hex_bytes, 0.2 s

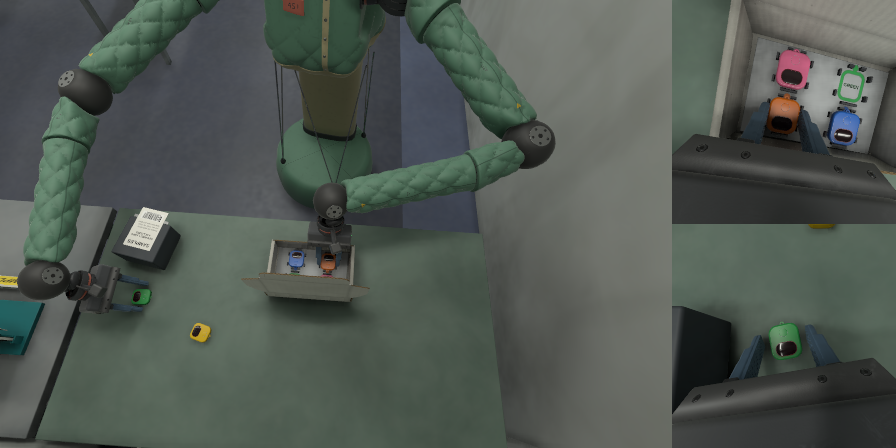R -503 906 182, 56 83 0, -1 1 -100, 58. L -1 896 281, -3 91 -42, -100 0 8, 41. Base. Camera 922, 2 92 40, 100 -2 0

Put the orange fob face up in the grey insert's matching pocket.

7FC8007FD800800800AC98088038087F87FD81B89D800800800
